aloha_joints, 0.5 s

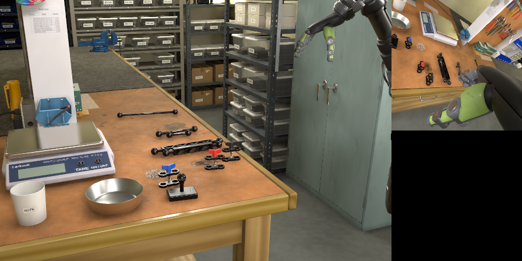R joints 161 75 80 98 -78 -111 25, 355 -283 361, 0 0 -100, 100 0 0, 82, tips 34 7 115, 25 104 108, 7 106 114, -11 103 109, -29 98 91. Torso joints 790. Camera 160 963 535, 41 -86 -32, -90 -43 -1
[2.806, 1.312, 1.398, 1.717, -1.359, -1.941, 0.433, 0.99, 0.034, 0.007, 0.115, 0.025, 0.104, 0.108, 0.007, 0.106, 0.114, -0.011, 0.103, 0.109, -0.029, 0.098, 0.091, 0.790]

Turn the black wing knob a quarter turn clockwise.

[2.806, 1.312, 1.398, 1.717, -1.359, -1.941, 0.432, 0.29, 0.056, 0.092, 0.070, 0.029, 0.129, 0.090, 0.005, 0.138, 0.095, -0.018, 0.131, 0.090, -0.041, 0.110, 0.080, 0.790]
